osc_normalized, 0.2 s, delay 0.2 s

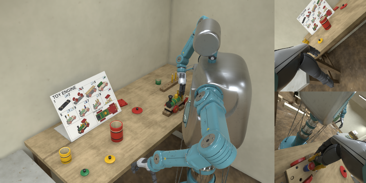R 184 -379 117, -3 6 -100, -4 100 6, 6, tips 14 36 124, 21 59 126, 4 55 126. L 285 376 108, 1 0 -100, -89 45 -1, 96, tips 15 12 123, 21 -106 124, 4 -106 125. Base. Camera 119 1194 1092, 20 -82 -53, -97 -23 -1

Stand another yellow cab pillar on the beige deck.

[0.000, 0.000, 0.000, 0.000, 0.000, 0.000, 0.78, -0.002, -0.017, 0.002, 0.000, 0.011, 0.001, 0.000, 0.017, 0.000, 0.000, 0.000, 0.000, 0.000, 0.000, 0.000, -1.00, 0.000, 0.000, 0.000, 0.000, 0.000, 0.000, 0.000, 0.000, 0.000, 0.000, 0.000, 0.000]
